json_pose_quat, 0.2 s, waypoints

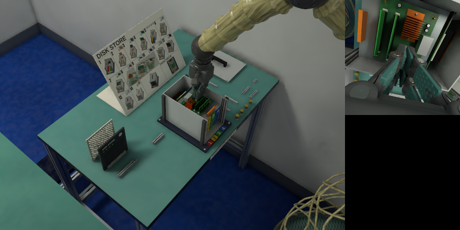R 690 -347 161, 0 -1 -100, 83 -56 1, 2. Base. Camera 699 627 1187, 6 -63 -77, -99 -10 0
{"arm": {"position": [0.690, -0.347, 0.161], "rotation": [0.004, 0.882, 0.471, -0.001], "gripper": 0.002}, "base": [0.000, 0.000, 0.000]}

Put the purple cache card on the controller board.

{"arm": {"position": [0.690, -0.347, 0.152], "rotation": [0.002, 0.881, 0.473, 0.000], "gripper": 0.000}}
